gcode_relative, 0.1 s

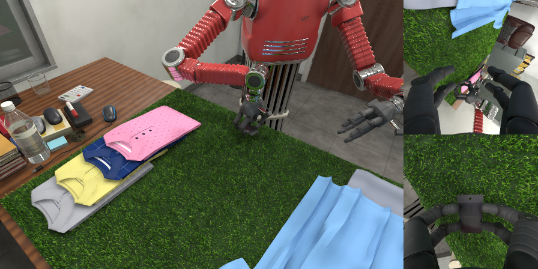R 425 -230 36, 0 0 -100, 48 -88 0, 37, tips 18 -27 130, 18 26 130, -18 26 130, -18 -26 130. L 608 39 149, 14 -87 -47, 46 -36 81, 60, tips 18 38 147, 18 -38 147, -18 -38 147, -18 38 147. Camera 1157 -512 692, -74 9 -67, 13 99 0

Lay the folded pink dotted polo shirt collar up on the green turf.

T1 G91 G1 X1.6 Y7.0 Z0.4 A0.0 B0.1 C-4.0 S22.0
T2 G91 G1 X0.0 Y0.0 Z0.0 A0.0 B0.0 C0.0 S60.6
